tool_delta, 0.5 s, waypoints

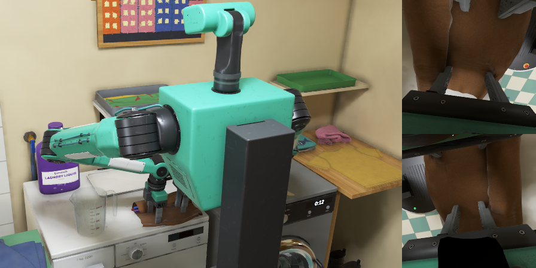R -33 964 1618, -15 99 -1, -48 -7 87, 36. L -130 975 1568, -6 100 4, 47 6 -88, 65. Base. Camera 991, 2 38 93, 100 -5 0

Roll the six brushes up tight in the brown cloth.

R499500506502500500500 L499501502501500500501 B500500500
